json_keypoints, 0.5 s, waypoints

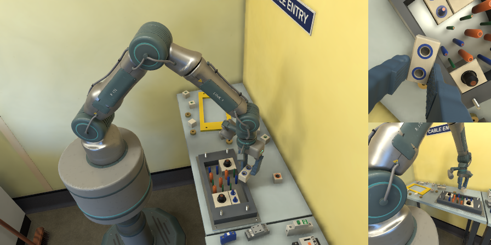R 477 -337 101, 0 0 -100, -37 93 0, 29. Base. Camera 40 -889 973, 27 69 -67, 89 -45 -11
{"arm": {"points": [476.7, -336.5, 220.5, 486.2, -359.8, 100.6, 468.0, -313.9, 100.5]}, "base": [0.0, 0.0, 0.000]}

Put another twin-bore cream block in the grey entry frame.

{"arm": {"points": [417.3, -244.2, 219.8, 414.7, -252.5, 99.6, 420.7, -232.1, 99.9]}, "base": [0.2, 0.0, 0.000]}
